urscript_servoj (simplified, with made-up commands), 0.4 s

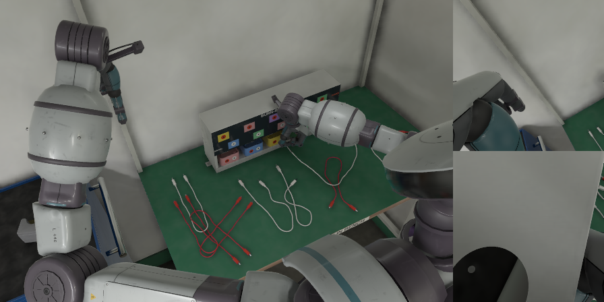R joints 59 28 -53 74 39 -96 127, 785 -209 42, 11 41 -91, -2 -91 -41, 0, tips 24 46 133, 27 67 136, 9 54 92. L joints 86 54 -35 101 64 -104 30, 687 376 605, 0 0 -100, -100 0 0, 84, tips 22 14 152, 22 -126 154, 8 -55 93. Torso joints 554. Base. Camera -124 405 1190, 64 -25 -73, -43 -90 -8
right: servoj([1.0272, 0.4907, -0.9214, 1.2982, 0.6728, -1.6717, 2.2095])
right: rq_move(255)
right: set_thumb([0.024, 0.046, 0.133])
right: set_index([0.027, 0.067, 0.136])
right: set_middle([0.009, 0.054, 0.092])
left: servoj([1.5001, 0.9389, -0.6068, 1.7616, 1.1234, -1.8124, 0.5210])
left: rq_move(76)
left: set_thumb([0.022, 0.014, 0.152])
left: set_index([0.022, -0.126, 0.154])
left: set_middle([0.008, -0.055, 0.093])
set_torso([0.554])
set_base([0.000, 0.000, 0.0000])

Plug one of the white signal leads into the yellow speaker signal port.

right: servoj([1.0286, 0.4895, -0.9214, 1.2947, 0.6725, -1.6706, 2.2078])
right: set_thumb([0.025, 0.052, 0.131])
right: set_index([0.028, 0.061, 0.132])
right: set_middle([0.009, 0.054, 0.088])
left: set_index([0.022, -0.130, 0.153])
left: set_middle([0.008, -0.054, 0.093])
set_base([0.000, 0.000, -0.0002])
